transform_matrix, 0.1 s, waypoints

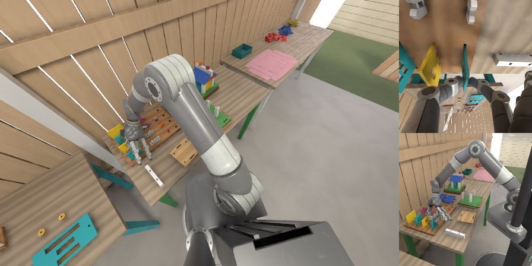R 414 459 104, -38 35 -86, -79 -61 10, 9, tips 0 -16 176, 30 125 157, 0 16 178, -30 124 157. Base. Camera 8 143 813, 53 -11 -84, -20 -98 0
matrix: 0.487 -0.787 -0.379 0.414 -0.714 -0.609 0.346 0.459 -0.503 0.102 -0.858 0.104; gripper: 0.009; thumb: 0.000 -0.016 0.176; index: 0.030 0.125 0.157; middle: 0.000 0.016 0.178; ring: -0.030 0.124 0.157
base: 0.000 0.000 0.000

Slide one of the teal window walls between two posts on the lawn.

matrix: 0.487 -0.787 -0.378 0.414 -0.718 -0.607 0.341 0.459 -0.498 0.106 -0.861 0.105; gripper: 0.000; thumb: 0.000 -0.011 0.176; index: 0.030 0.125 0.156; middle: 0.000 0.012 0.178; ring: -0.030 0.125 0.157
